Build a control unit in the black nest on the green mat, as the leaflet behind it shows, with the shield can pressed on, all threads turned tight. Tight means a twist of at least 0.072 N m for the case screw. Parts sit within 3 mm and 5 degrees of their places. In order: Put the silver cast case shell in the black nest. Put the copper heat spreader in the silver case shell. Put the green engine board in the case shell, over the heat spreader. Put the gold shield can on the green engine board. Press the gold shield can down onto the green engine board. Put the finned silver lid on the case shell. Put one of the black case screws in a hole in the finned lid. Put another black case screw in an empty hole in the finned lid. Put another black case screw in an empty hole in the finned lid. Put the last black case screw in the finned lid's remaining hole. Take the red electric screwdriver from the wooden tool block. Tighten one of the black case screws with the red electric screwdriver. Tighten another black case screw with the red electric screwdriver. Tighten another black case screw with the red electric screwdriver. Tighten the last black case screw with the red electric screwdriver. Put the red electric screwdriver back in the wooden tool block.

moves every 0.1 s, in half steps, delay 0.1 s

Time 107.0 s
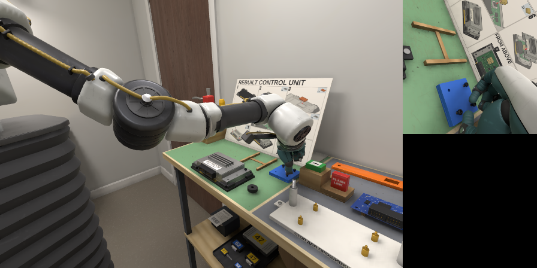C519 R560582382519598505528490596005t517533607i518562608m506543574r490540566l478539559e472518333

R496512501
R496510499
R496508499
hold
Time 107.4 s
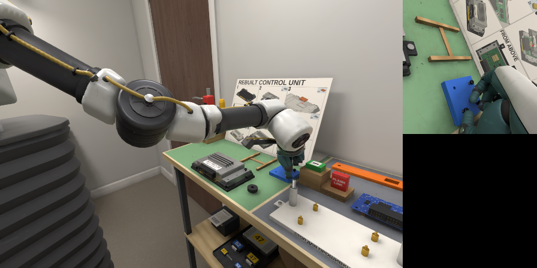C519 R560585382519598505528490596005t517533607i518562608m506543574r490540566l478539559e472518335

hold
hold
Rt500504500i501494500
hold
Ri501494499
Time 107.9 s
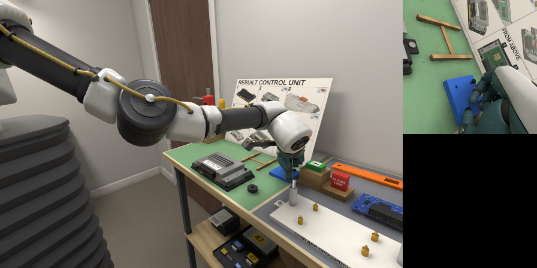C519 R560586382519598505528490596001t517535607i518559609m506543574r490540566l478539559e472518336

Rt500502500i500494499
Rt500497499i500499499
Rt500500498i500498498m500500498r500500498l501500499
Rm500500497r500500497l501501498
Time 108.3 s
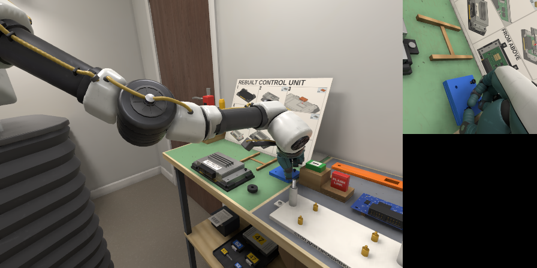C519 R560586382519598505528490596000t517535606i519555608m506543574r490540566l478539559e472518336

Ri500498499m500500497l501500497
R496490499m500500497r500500497
R496482499m500500497r500501498l500500498
R496474499i500497499r500501498
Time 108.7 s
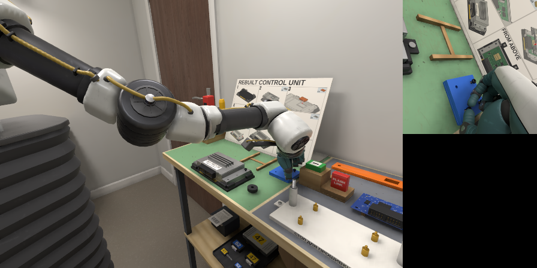C519 R560585382519598505528490596000t517535606i519555607m506544571r490540563l479539557e472518336

R496468499l500501499
R496472497
R496482499502500500500
hold
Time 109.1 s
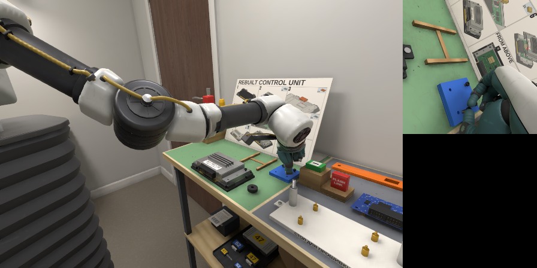C519 R560581382519598505528490596000t517535606i519554608m506544568r490541561l478540555e471518332

hold
hold
R488480498500504500500
R476466497500508500500
